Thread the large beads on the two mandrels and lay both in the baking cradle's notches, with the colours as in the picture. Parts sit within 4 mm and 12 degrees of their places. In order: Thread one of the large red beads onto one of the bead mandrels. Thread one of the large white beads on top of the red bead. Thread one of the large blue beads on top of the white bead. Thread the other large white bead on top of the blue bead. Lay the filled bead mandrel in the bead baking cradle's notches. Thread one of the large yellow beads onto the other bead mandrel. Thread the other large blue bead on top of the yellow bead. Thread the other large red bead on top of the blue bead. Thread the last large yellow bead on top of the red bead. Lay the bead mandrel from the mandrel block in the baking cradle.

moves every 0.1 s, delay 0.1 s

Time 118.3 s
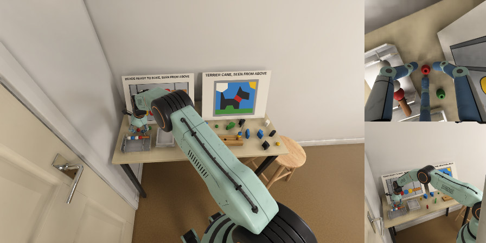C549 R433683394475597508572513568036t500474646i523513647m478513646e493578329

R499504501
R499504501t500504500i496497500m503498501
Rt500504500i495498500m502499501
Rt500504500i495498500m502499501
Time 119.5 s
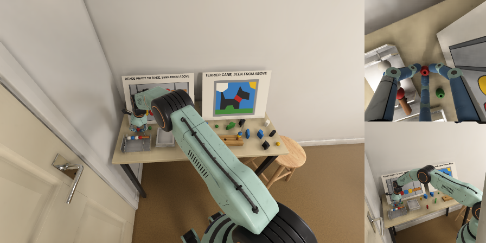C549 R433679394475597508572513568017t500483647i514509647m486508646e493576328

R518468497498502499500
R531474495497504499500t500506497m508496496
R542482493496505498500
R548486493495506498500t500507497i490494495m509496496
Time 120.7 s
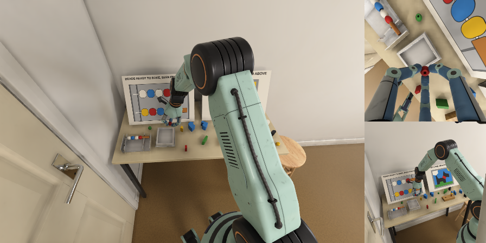C549 R489657385479598503589518543016t500483646i513509647m487507646e522538321

R549488492499510499500
R549487492500510499500t500507498i490493495m509496496
R549487491500510499500t499508497i489493494m510496495
R549488491500511499500
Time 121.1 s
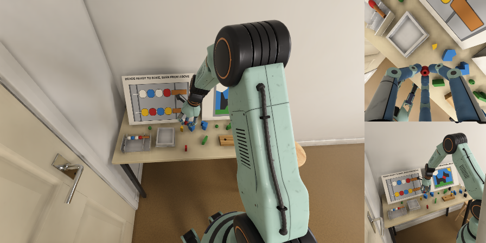C549 R511651381480598506594518529016t500483647i513509647m487508646e532530316

R549488491501511499500t499508496i488493493
R549488491501511499500t499508496
R549488491502511499500
R548488491502512499500
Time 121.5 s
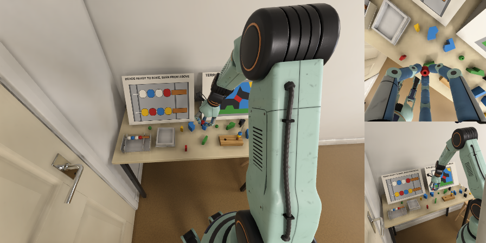C549 R532646377482598511598517512016t500483646i513509647m487508646e541523309

R548488491502512499500
R549488491503512498500
R549488491503512498500
R548487491503512498500
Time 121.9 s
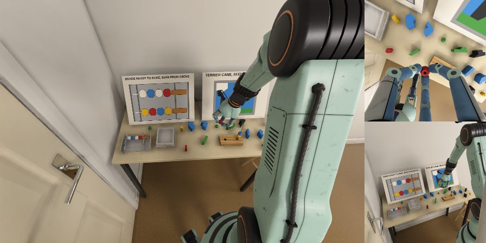C549 R554641373486597519599516495016t500483646i513509647m487508646e547518302

R547488491504513498500
R545492492503512498500
R542497493501510498500
R533500495500508498500
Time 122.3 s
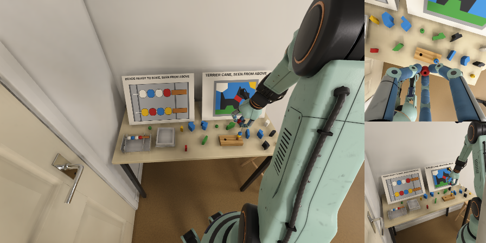C549 R574637370491596525597514478016t500483646i513509647m487508646e553516298

R523502497500506498500
R512505498500503499500t499506497i490494495m509497495
R504507499t499505498i492495496m508498497
R500506500t499505498
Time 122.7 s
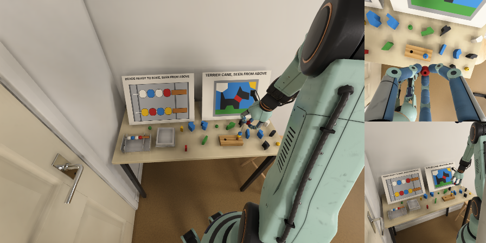C549 R580639369494596525595513473017t500483646i513509647m487508646e555517299

R499504501t499505498
Rt499505498m508497496
R500500500
hold
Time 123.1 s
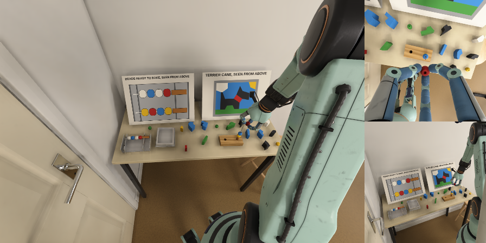C549 R580640369494597525595513473017t500483646i513509647m487508646e555517300

hold
R499505508
R498510516
R498513514
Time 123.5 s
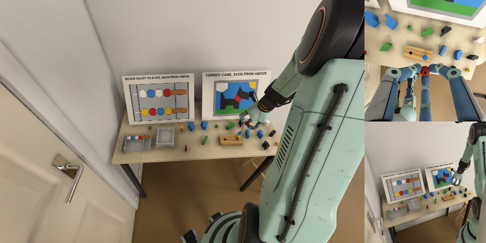C549 R580642373494597525595513473017t500483646i514509647m487508646e556519303

R499513507
R500512502
R500510500
R500506500
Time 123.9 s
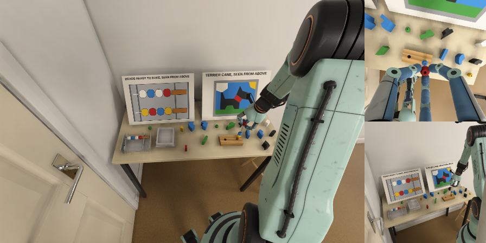C549 R580647374494597525595513473017t500483646i514509647m487508646e557522307

R500502500
hold
hold
R500509500
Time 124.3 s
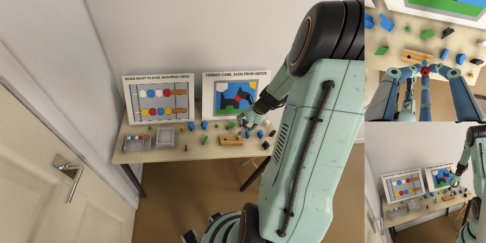C549 R580648374494597525595513473017t500483646i514509647m487508646e557522307

R500518500
R500524500
R500525499
R500522499
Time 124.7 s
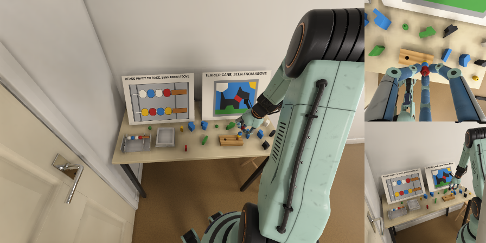C549 R580657374494597525595513473017t500483646i514509647m487508646e559527313

R500515499
R500507499
hold
R500500500
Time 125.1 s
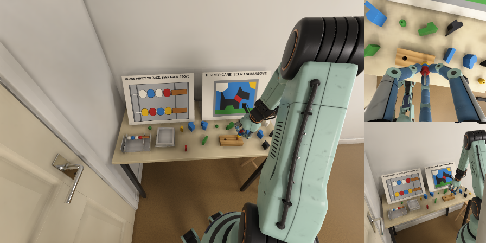C549 R580661374494596526595513473017t500483646i514509647m487508646e560529315

hold
Rt499504499i493497497m505497498
Rt500501499i498499499m502499499
Rt500499500i501501500m499501500
Rt500497500i503501500m498502500
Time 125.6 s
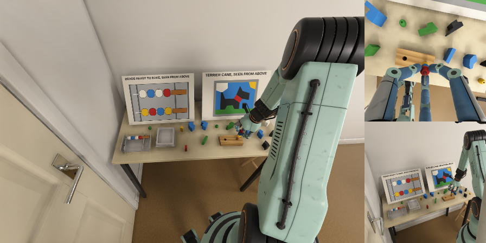C549 R580661374494596526595513473019t500482647i514509647m486508646e560529315

Rt500495500i504502500m496503500
Rt500492500i509504499m492505500
Rt500495500i507503500m493504501
Rt500497500
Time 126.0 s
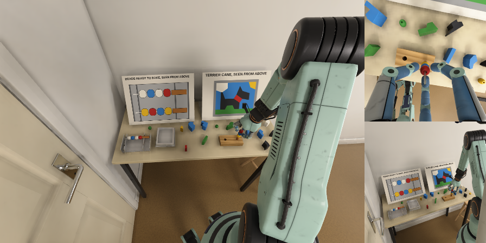C549 R580661374494596526595513473033t500475647i521512646m480512646e560529315

R500499498
R502494490m499500500
R507488482
R521491481499501500500
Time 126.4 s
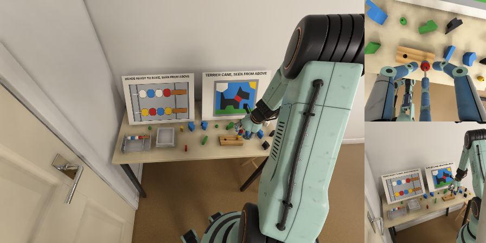C549 R581659370494596526595513473036t500474647i523513647m478513647e560526312

R535498484498503500500
R545506489498503501500
R550510493499503501500
R552512495499503500500
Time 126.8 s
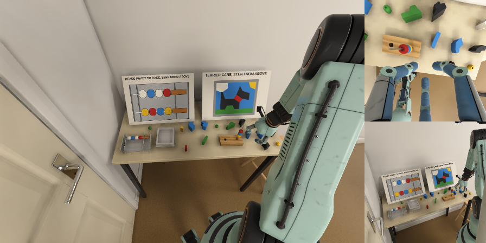C549 R599660365494597524594514469036t500474647i523513647m478513647e570529311

R553512495
R552512495500502499500
R551512495501502499500
R547512495
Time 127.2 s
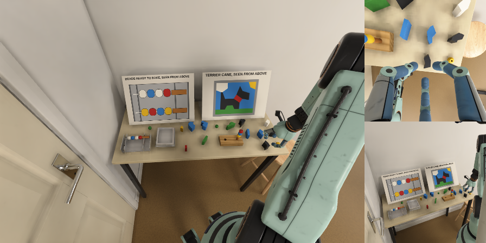C549 R622665363494597524593514466036t500474647i523513647m478513647e585536313

R543510496501500499500
R533508497
R522506497501500499500
R511506499
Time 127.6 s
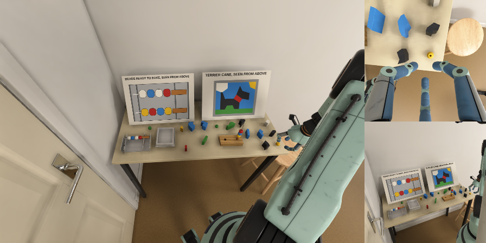C549 R637669361495597525593514467036t500474647i523513647m478513647e594543312

R504506500
R500505500
R499503500
R499502500
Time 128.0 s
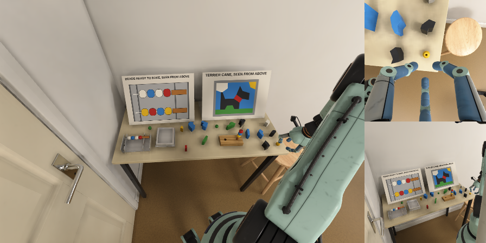C549 R638671361495597526593513467036t500474647i523513647m478513647e595544313

R500501500
hold
hold
R500503509
R499508517
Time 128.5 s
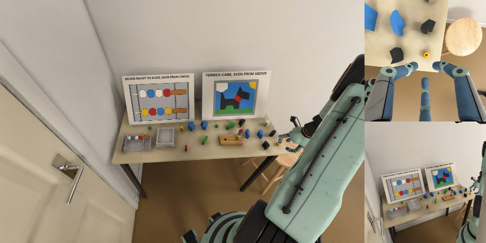C549 R638671362495597526593513467036t500474647i523513647m478513647e595545314

R499514517
R500518512
R500518507
R500516503
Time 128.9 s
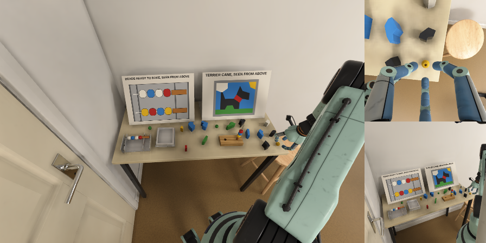C549 R638678368495597525593513467036t500474647i523513647m478513647e597552318

R500512501
R500508501
R500505501
R500503500
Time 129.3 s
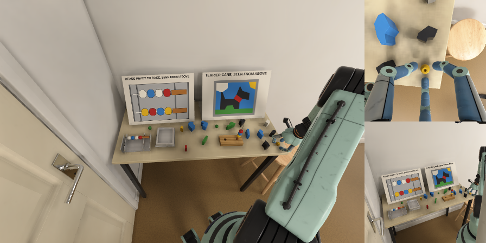C549 R638683369495597525593513467036t500474647i523513647m478513647e598555319

hold
R500501500
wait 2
R500503500t500505500i495497500m503498501
R500504499
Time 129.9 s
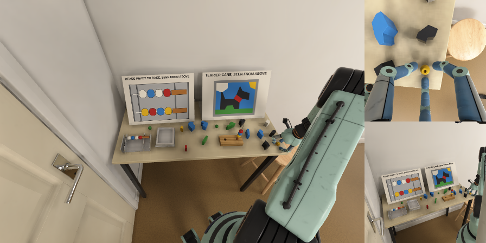C549 R638683368496597525593513467034t500475647i522513647m479512646e598555320

R500504500t500505500i495497500m503499501
Rt500505500i495497500m503499501
Rt500505500i495497500m502499501
Rt500505500i495497500m502499501
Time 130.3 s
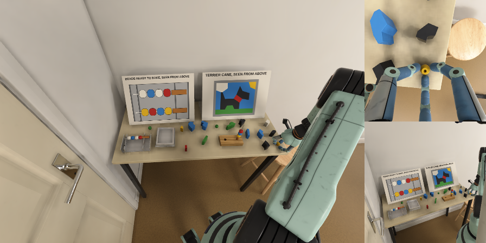C549 R638684368496597525593513467020t500482647i516509647m485509645e598555320

Rt500501500i499499499m502499501
Rm502499501
Rm503498501
R499500500t500504498i494497498m501500499
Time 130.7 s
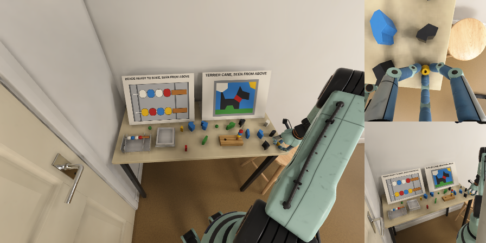C549 R638684368496597525593513467018t500482647i516509647m487507646e598555320

R499490500t500508497i490495496m504498498
R499479501t500510496i488493495m506496496
R497468500t500507497i491494496m506496496
R493464500i492494496
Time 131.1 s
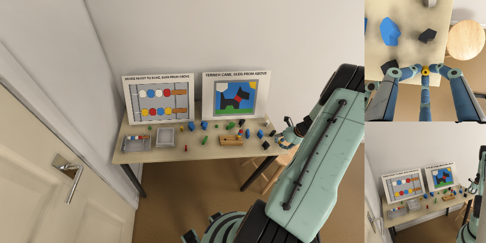C549 R637676368496597526593513467016t500484646i514509647m487508646e595549317

R481467501499500501500
R468472501498500501500t500507497i491493495m507496496
R461475501i492493496m506496497
R459476501498500501500t500508497i491492495m507496496
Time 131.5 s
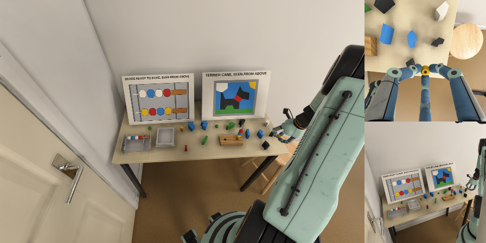C549 R625663369495597524593513466016t500484646i514509647m487507645e585537314

R459477501498499501500i490492495m509495496
R460477501t500509496i489492494m509495495
R460477500500498501500
R459477500500498500500
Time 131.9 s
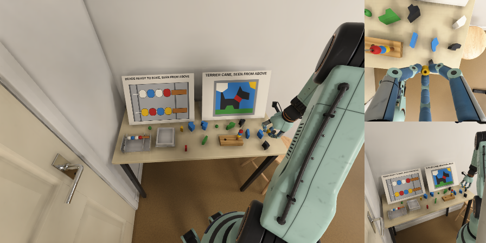C549 R607652369494597523594513468016t500483647i514509647m488507645e572528310

R459477501500498500500t500508496i491492495m507496496
R459477501501498500500t500507497i492493496m506496497
R463479500501497500500
R466480500501497500500
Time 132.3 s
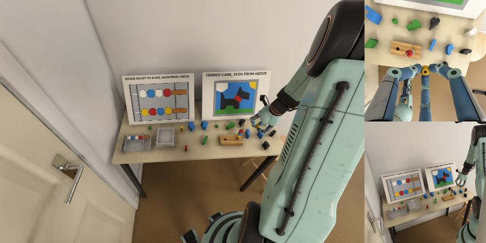C549 R589642369495597524595512471016t500483647i514509647m487507645e560520303

R474485501501498501500i493493496m505497497
R481490500501499501500
R490498500
R498504500
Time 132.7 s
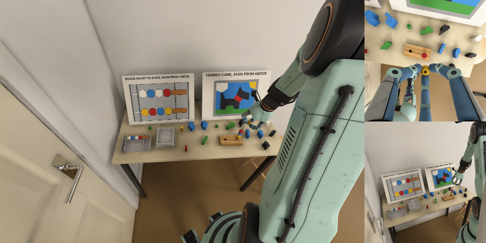C549 R581638369494597525595513473016t500483647i514508647m487507645e555517299

R500506501
R500504501
hold
R500500499
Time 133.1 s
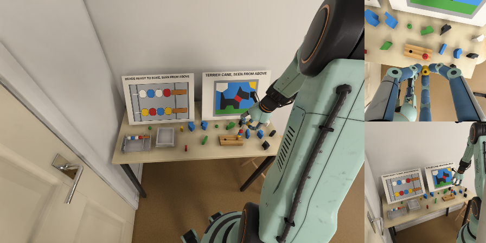C549 R581640369494597525595513473016t500483647i514508647m487507645e555517300

hold
hold
R498505508
R497510515
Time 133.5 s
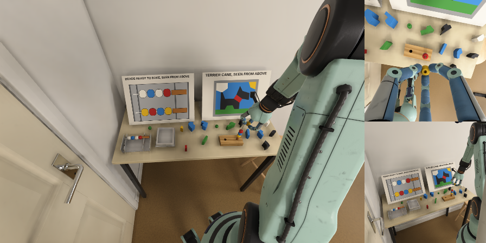C549 R580640370494597525595513473016t500483647i514508647m487507645e555518301

R497513513
R499513506
R500512502
R500510501
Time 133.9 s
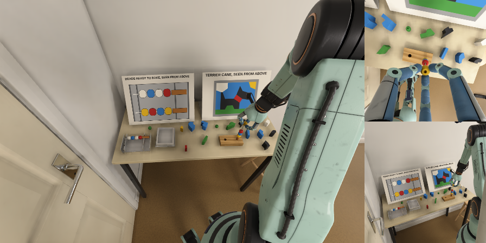C549 R580646374494597525595513473016t500483647i514508647m487507645e557521306

R500506500
hold
hold
R500510500
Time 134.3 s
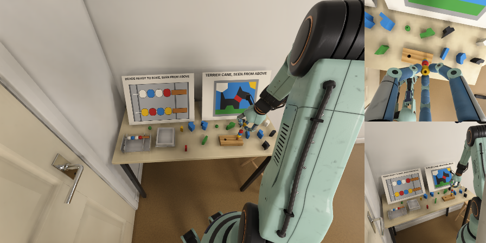C549 R580648374494597525595513473016t500483647i514508647m487507645e557522307

R500519500
R500521500
R500517500
R499509499
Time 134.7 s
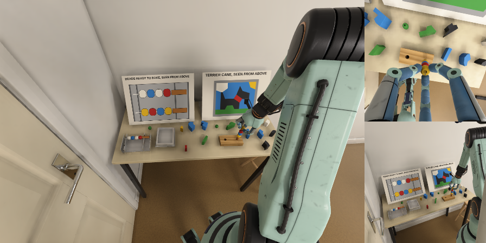C549 R580656374494597525595513473016t500483647i514508647m487507645e559526312

hold
R500500500
hold
Rt500505498i494495497m504497499
Rt500502499i498498499m501499499
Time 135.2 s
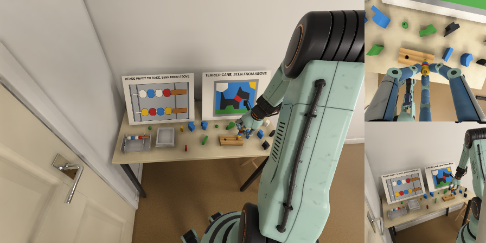C549 R579656374494597525595513473016t500483647i514508647m487507645e559526312

Rt500499500i501501500m499501500
Rt500497500i503502500m497502500
Rt500495500i504502500m496503500
Rt500491499i509504499m492505500
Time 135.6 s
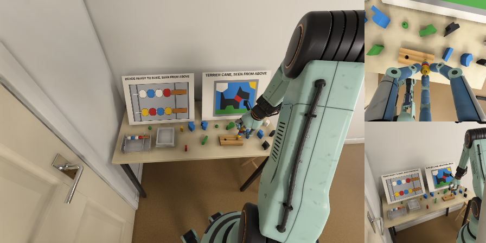C549 R579656374494597525595513473022t500480647i517510647m485509645e559526312

Rt500493500i506503500m493504501
Rt500496500
R501499498i501501500
R502494490
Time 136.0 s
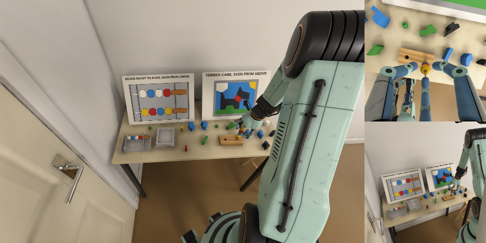C549 R580656373494597525595513473036t500474647i522513647m478513646e559526312

R504488483500500499500
R503488481502504496500
R500492483504508492500
R496498489506510490500
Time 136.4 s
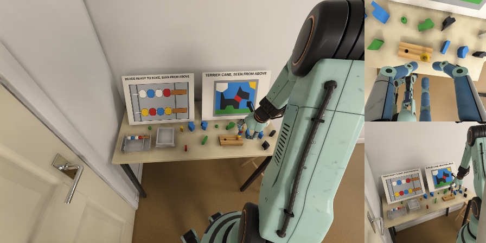C549 R581652366501596529594508468036t500474647i522513647m478513646e556521305

R494502494507511489500
R495504496507512488500
R494505496509511488500
R494506496510510488500
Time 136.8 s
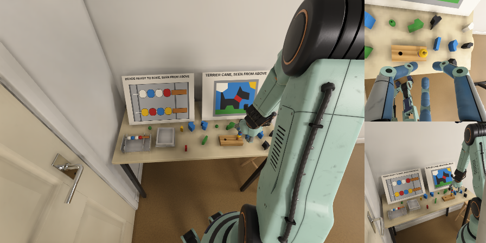C549 R579653364523590537588497452036t500474647i522513647m478513646e550519304

R493506496511509488500
R494507496511508488500
R494507496511507488500
R494507496512506488500
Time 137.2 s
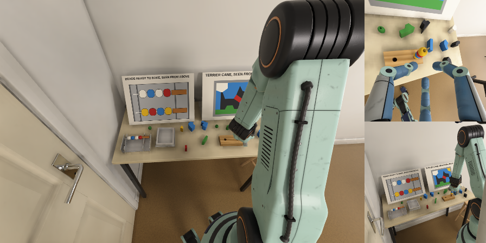C549 R577656363543577547580491441036t500474647i523513647m478513646e543524310

R494507497513505487500
R495507497514503487500
R495508497514502488500
R495508497515501489500
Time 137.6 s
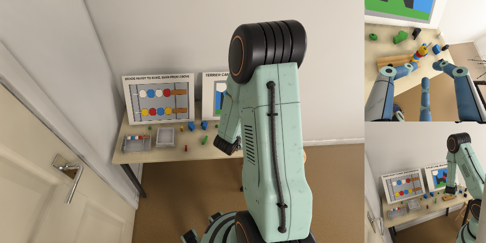C549 R575658362558557558575490435036t500474647i523513647m478513646e535535322

R496508497515499489500
R496508497515498489500
R497509497516497489500
R497509498516496490500
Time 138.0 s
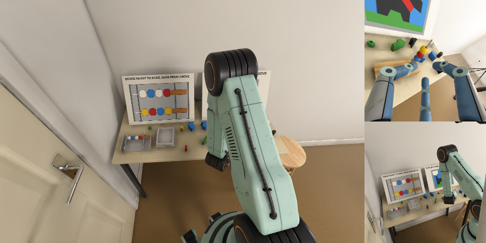C549 R574661361564533570575493434036t500474647i523513647m478513646e526556335

R498508498515496491500
R498507498514496493500
R499507498512496495500
R500505498509497496500
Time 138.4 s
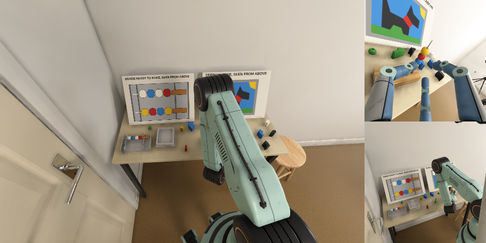C549 R573663360562511578579498438036t500474647i522513647m478513646e523576342

R500503499506498497500
R500502500503499499500
R500501500
hold
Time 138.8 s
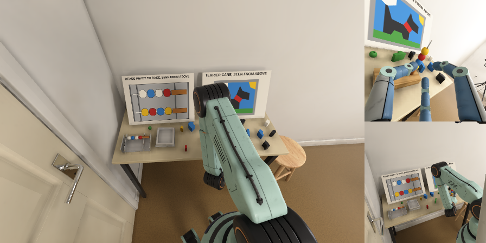C549 R572664360560506580580500440036t500474647i522513647m478513646e523581344

hold
Rt500495500i498498501m502498501
hold
Rt500495500
Rt500495500i497499501m503499501
Rt500494500m503499501
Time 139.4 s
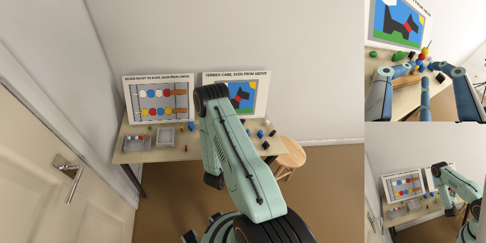C549 R573664360560506579580500439037t500468647i521512648m480511647e523581344

Ri497499501
Rt500497500i497498500m503498500
Ri497498500m503498500
Ri496497499m503498500
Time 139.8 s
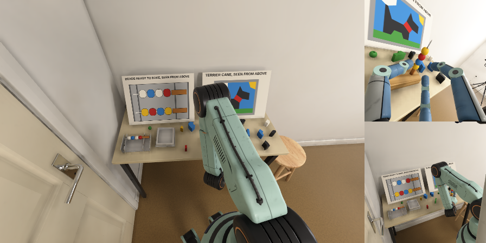C549 R573664360560506579580500439036t500463647i518510649m483510648e523581344

Ri496498499m504498500
Ri496498499m504498499
Ri496498499m505497499
R501500502i496498499m504498499
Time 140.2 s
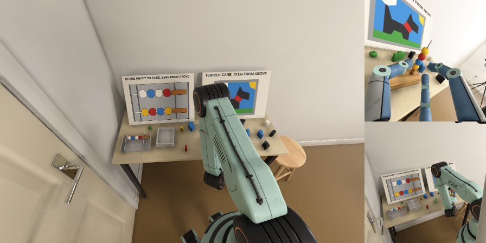C549 R573664360560506579580500439030t500463647i514508648m487508648e523581344

R506500509
R512501516501500500500m501499499
R516501520
R517501521
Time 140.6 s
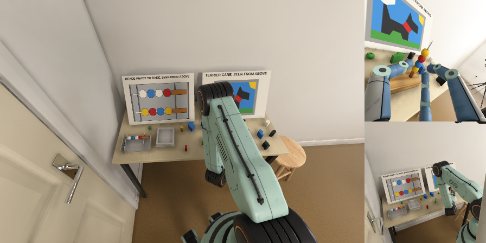C549 R576664365561505579579501439025t500463647i510506647m490506647e530580345

R515500519
R511500515
R506500508
R502500502
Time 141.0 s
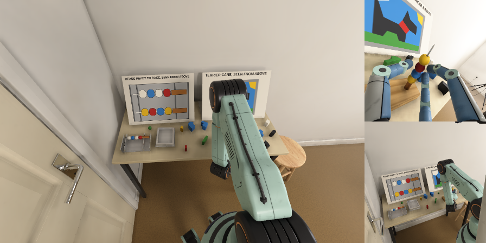C549 R582664372561505579580501439024t500463647i510506647m490506646e537578345

hold
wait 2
R500500499t500505500i495497500m504498500
R499499499
Rt500505500m504498500
